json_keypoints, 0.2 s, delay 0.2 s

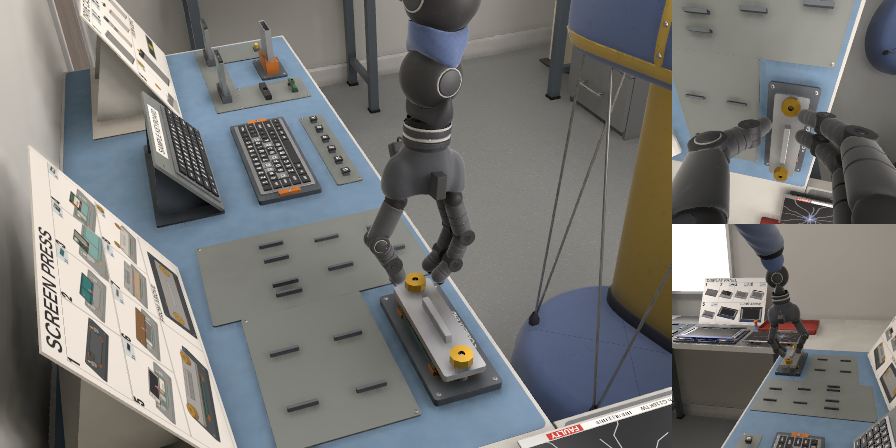R 760 167 83, 14 9 -99, -97 19 -13, 33, tips 0 -28 177, 15 27 178, -15 27 178. Camera 1212 802 703, -38 -73 -57, -86 50 -7
{"arm": {"points": [743.1, 157.1, 201.6, 785.9, 162.5, 86.6, 734.7, 172.2, 80.0], "thumb": [0.0, -28.1, 176.5], "index": [15.2, 27.0, 177.7], "middle": [-15.2, 26.7, 178.3]}}

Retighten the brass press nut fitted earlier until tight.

{"arm": {"points": [755.6, 152.0, 183.4, 783.0, 149.6, 63.7, 730.4, 154.8, 63.2], "thumb": [0.0, -28.4, 176.6], "index": [15.2, 27.2, 177.7], "middle": [-15.2, 26.8, 178.2]}}
